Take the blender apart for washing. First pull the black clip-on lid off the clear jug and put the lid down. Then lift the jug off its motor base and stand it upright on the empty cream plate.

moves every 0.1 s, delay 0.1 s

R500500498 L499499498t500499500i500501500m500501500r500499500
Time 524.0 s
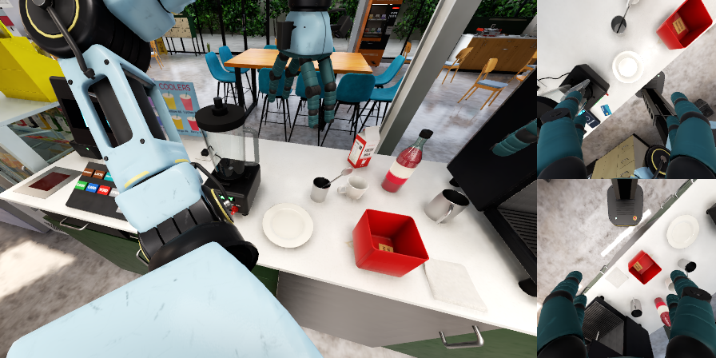C544 R575524277500600500448500585112t519434631i519566631m481566631r481434631e564496206 L514533336500600500552500415111t519566631i519434631m481434631r481566631e444505321

L494500502501500501500t500497501i500505502m500505502r500495502
L485501507503500502500t500492503i500512504m500512504r500488504
R499499498 L473503516506501503500t500499500i500501500m500501500r500499500e484507496
L460505523509502505500t500502499e476505485
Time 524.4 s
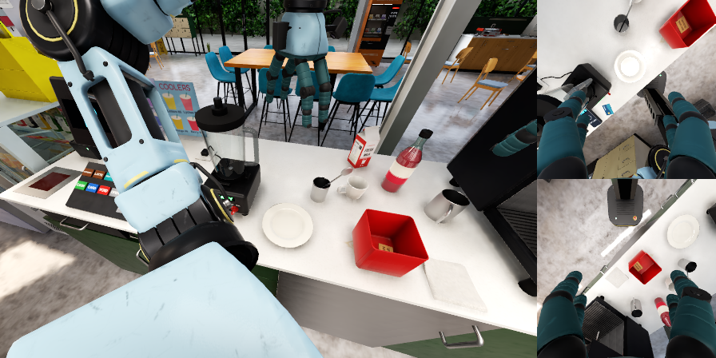C544 R575524277500600500448500585112t519434631i519566631m481566631r481434631e564496206 L511533338499600501552502415105t519561633i519440633m481440633r481560633e443506321

L450506529511502506500i500495498m500495498r500505498e471506481
L445507532513502507500e470506477
L443507534513502508500m500498499e470509477
L442507535514502509500e472513480
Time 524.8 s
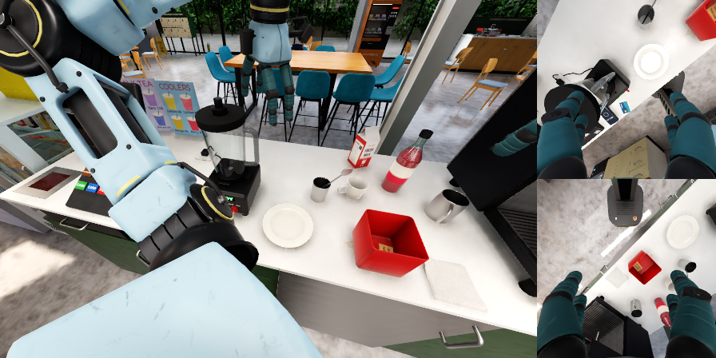C544 R575524277500600500448500585112t519434631i519566631m481566631r481434631e564496206 L496536348493599513550515414111t519565631i519436632m481436632r481564632e434508316

L443507535513502509500e473517483
L444507534513501508500
L451506529511501507500
L461504522509501506500
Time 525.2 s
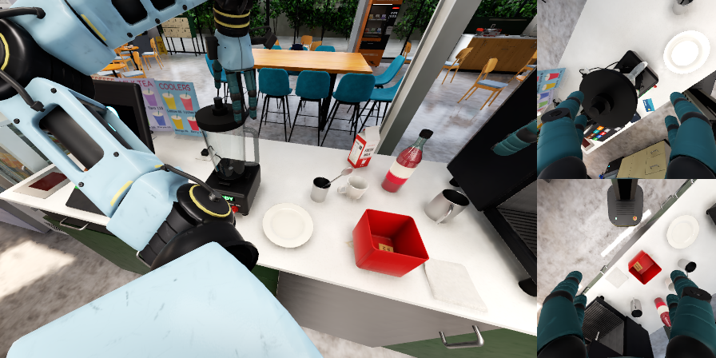C544 R575524277500600500448500585112t519434631i519566631m481566631r481434631e564496206 L477538360486595527546530417111t519565631i519436632m481435631r481564632e425514310

L474502514507501505500
L486501506
hold
hold
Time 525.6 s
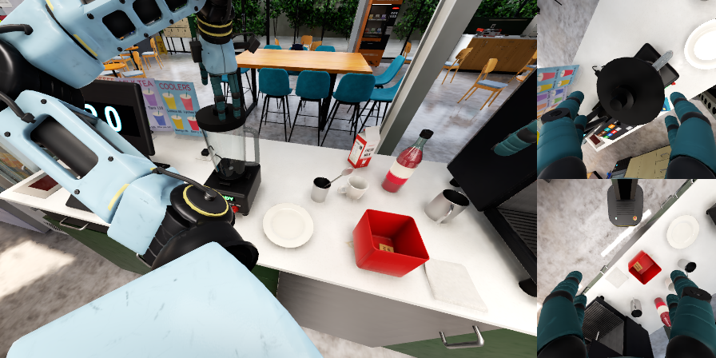C544 R575524277500600500448500585112t519434631i519566631m481566631r481434631e564496206 L469539366482592534544538419111t519565631i519436632m481435631r481564632e420517307

hold
hold
hold
hold
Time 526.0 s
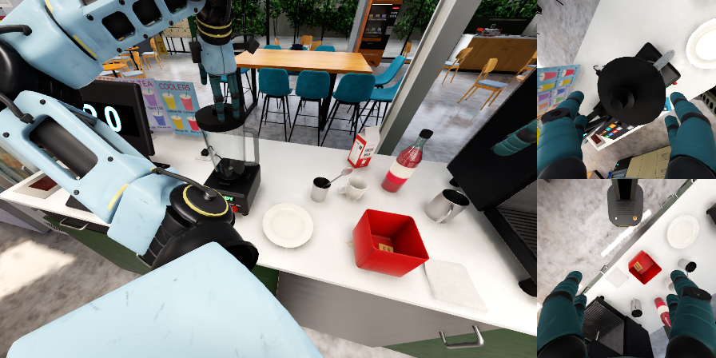C544 R575524277500600500448500585112t519434631i519566631m481566631r481434631e564496206 L469539366482592534544539419111t519565631i519436632m481435631r481564632e420517307

L499498497
hold
L499498497
hold
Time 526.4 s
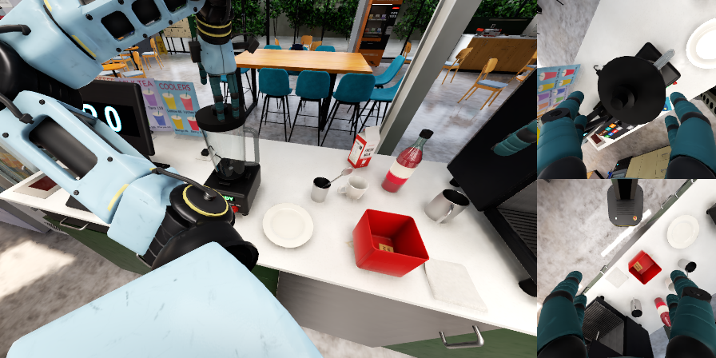C544 R575524277500600500448500585112t519434631i519566631m481566631r481434631e564496206 L468539365482592534544539419111t519565631i519436632m481435631r481564632e420517307

hold
R499500498 L500507497
L501516496
L501524496
L501527496
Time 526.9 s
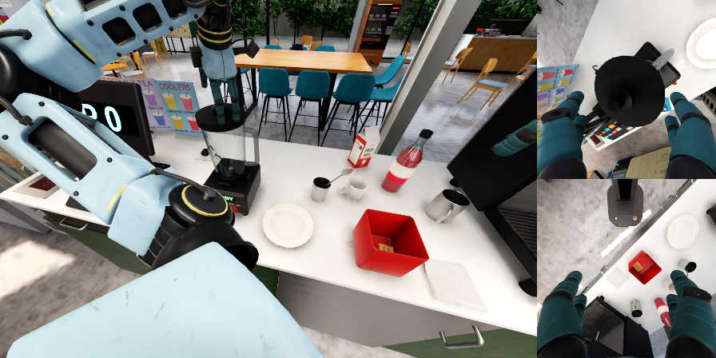C544 R575524277500600500448500585112t519434631i519566631m481566631r481434631e564496206 L469543365481592534544539419111t519565631i519436632m481435631r481564632e419519307

L500525497
L500521498
L500517498
L499514498
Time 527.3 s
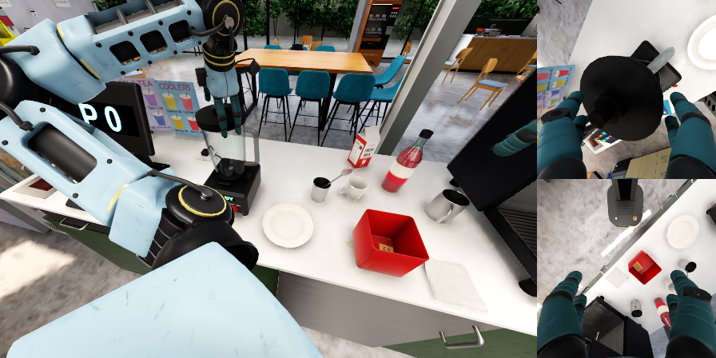C544 R575524277500600500448500585112t519434631i519566631m481566631r481434631e564496206 L469550365481592534544539419111t519565631i519436632m481435631r481564632e418521306

L499509498
hold
hold
L500500498
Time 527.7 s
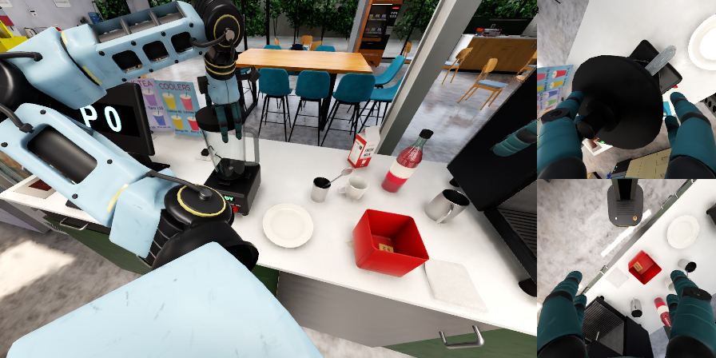C544 R575524277500600500448500585112t519434631i519566631m481566631r481434631e564496206 L469553365482592534544539419111t519565631i519436632m481435631r481564632e417522306

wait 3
Lt500494500i500505500m500506500r500495500
Lt500488500i500511500m500512500r500489500
Lt500489500m500512500
Lt500489499i500510499m500511499r500490499
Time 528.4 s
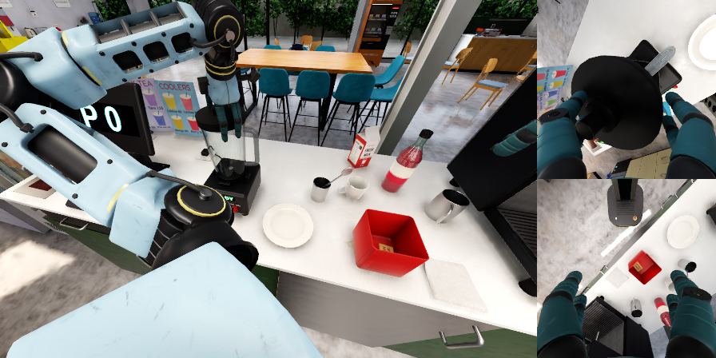C544 R575524277500600500448500585112t519434631i519566631m481566631r481434631e564496206 L469553365482592534544539419097t519556632i519443632m481443631r481557632e417522306

Lt500489500i500510499m500511500r500490499
Lt500489500i500498500m500512500r500490500
Lt500495501i500507501m500508501r500494501
Lt500483500i500527500m500526499r500475500
Lt500471497i500546493m500544493r500458494
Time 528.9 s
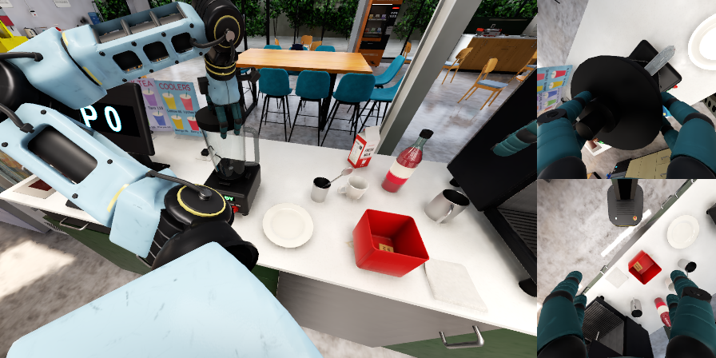C544 R575524277500600500448500585112t519434631i519566631m481566631r481434631e564496206 L469554365482592534544538419085t519549631i519448631m481450631r481550631e417522306

Lt500466496i500549491m500549490r500452491
Li500546491m500547490r500452490
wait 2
L499498499497500498500
L499496499494500496500
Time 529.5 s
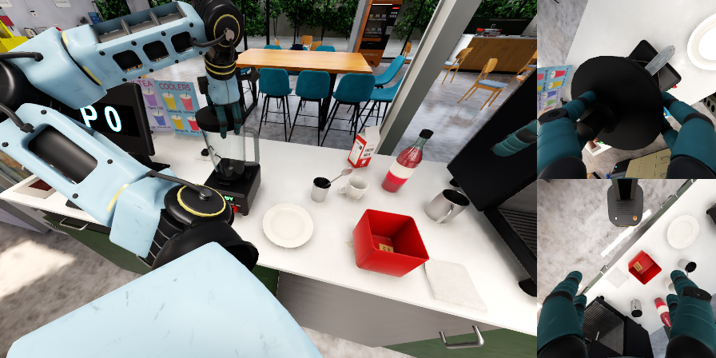C544 R575524277500600500448500585112t519434631i519566631m481566631r481434631e564496206 L469553365482593533544537418079t519548631i519453631m481453631r481549631e417522306

L499494498491500495500
L500493498490500495500
L500493498490500494500
L500492496489500494500
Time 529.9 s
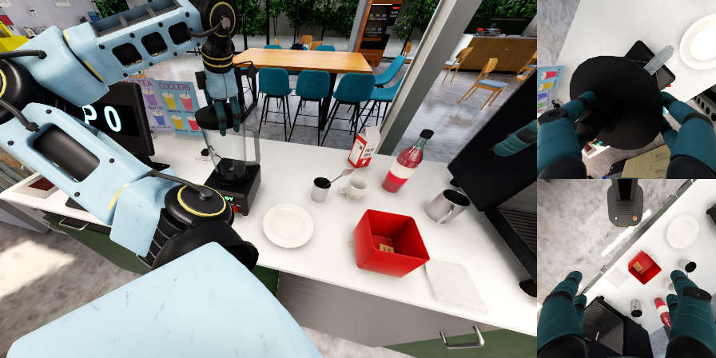C544 R575524277500600499448500585112t519434631i519566631m481566631r481434631e564496205 L469552365486595526545530416079t519547631i519452631m481453631r481548632e418522306

L501492494489500494500
L502491492490500495500
L502490491490500495500
L503490491490500495500
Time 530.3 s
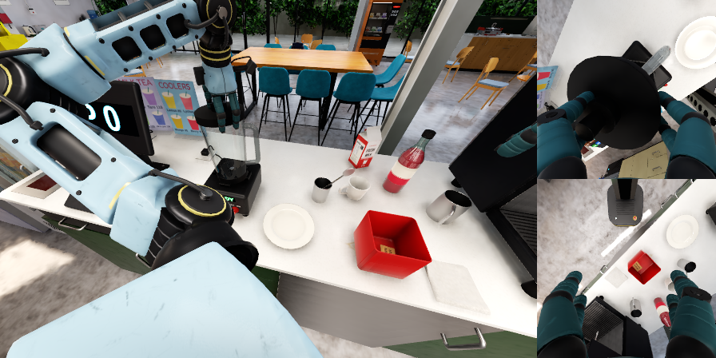C545 R575524276500600499448501585112t519434631i519566631m481566631r481434631e565495203 L469551364489597520546523414078t519546632i519451631m481451630r481546632e419522307

hold
hold
L498501503497500498500
hold
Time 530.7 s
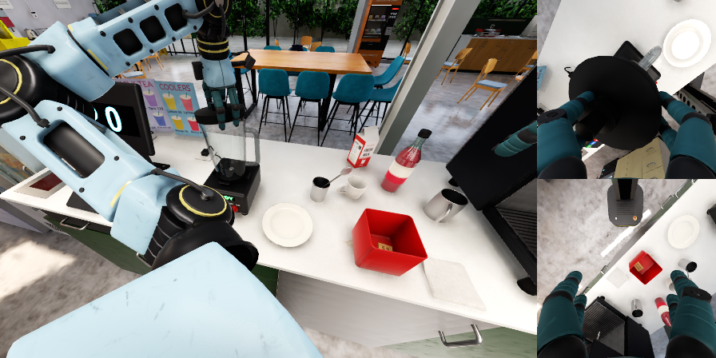C544 R575524277500600500448500585112t519434631i519566631m481566631r481434631e564496206 L469549365492599514547516413078t519546632i519451631m481451630r481547632e418522311

hold
R500499497
L500500497
L500494498e502494498
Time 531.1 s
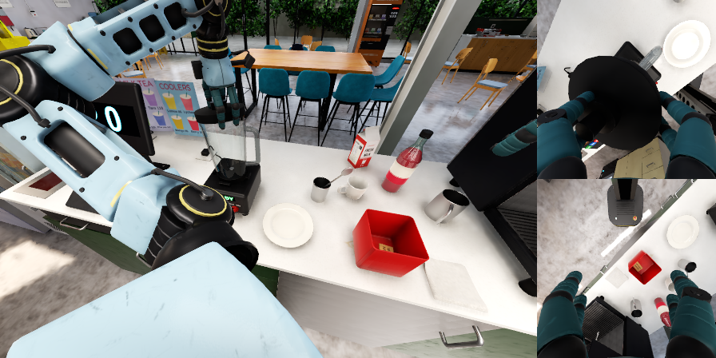C544 R575524277500600500448500585112t519434631i519566631m481566631r481434631e564496206 L469549365493599514547515413078t519546631i519451631m481451630r481547632e419522311

L499484499e506485495
L509477504500500500500t499470495i501548491m501549490r501455490e514478500
L526476512502500501500
L544482520
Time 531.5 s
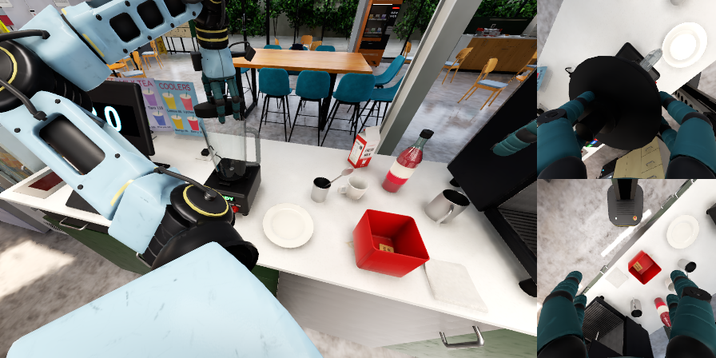C544 R575524277500600500448500585112t519434631i519566631m481566631r481434631e565496206 L472543366493599513547515413078t519546631i519451631m481452630r481547632e423516311

L556491526503500501500
L561498530503500501500
L562502532503500501500
L562504532503500500500
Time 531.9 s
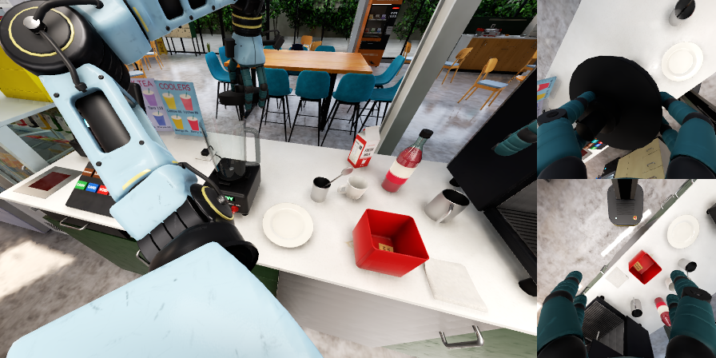C544 R575524277500600500448500585112t519434631i519566631m481566631r481434631e564496206 L490541376490598515547518413078t519546631i519452631m481452630r481547632e438510322

L563505531504500500500
L563509530504500500500
L562516530505501500500
L558527528504501500500
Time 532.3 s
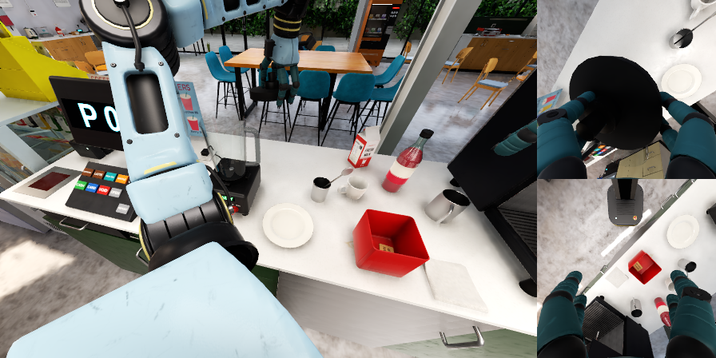C544 R575524277500600500448500585112t519434631i519566631m481566631r481434631e564496205 L508543386489598517547520414078t519546631i519452631m481452630r481547632e454506327

L552538526504501500500
L542549521e538517518
L532558516e526520517
L521564510e516521516
